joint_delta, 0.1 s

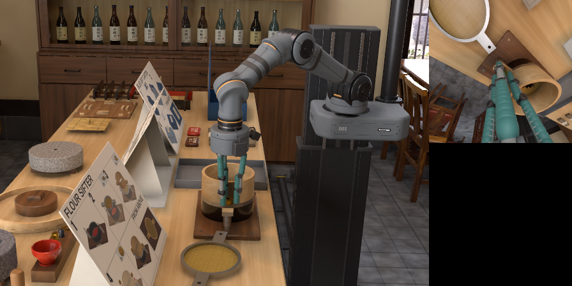R joints 10 40 52 69 -20 70 -62, 510 -382 107, -2 0 -100, -12 -99 0, 29. Torso joints 767. Base. Camera 1997 -396 772, -95 -2 -32, -2 100 2

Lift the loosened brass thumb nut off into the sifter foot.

R532465480540522466238494 B500500500
